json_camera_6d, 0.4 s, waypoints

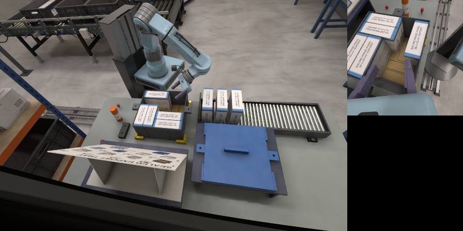R 2 -152 892, -73 52 45, -27 -82 51, 61. Base. Camera 813, -12 -58 -80
{"arm": {"position": [0.002, -0.152, 0.892], "rotation": [-0.634, -0.251, -0.732, -0.267, -0.817, 0.512], "gripper": 0.061}, "base": [0.000, 0.000, 0.000]}

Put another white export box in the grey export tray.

{"arm": {"position": [0.110, -0.146, 0.852], "rotation": [-0.510, -0.106, -0.853, -0.644, -0.610, 0.461], "gripper": 0.061}, "base": [0.000, 0.000, 0.000]}
